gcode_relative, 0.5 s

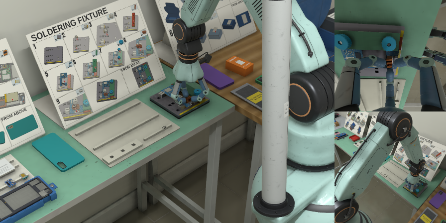R 442 -56 833, -2 0 -100, -89 46 2, 22, tips 0 -19 132, 16 9 133, -16 9 132. Base. Camera -574 972 1841, 59 -55 -59, -68 -74 1

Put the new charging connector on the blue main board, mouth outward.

G91 G1 X0.3 Y0.0 Z14.1 A0.0 B0.0 C0.0 S21.9
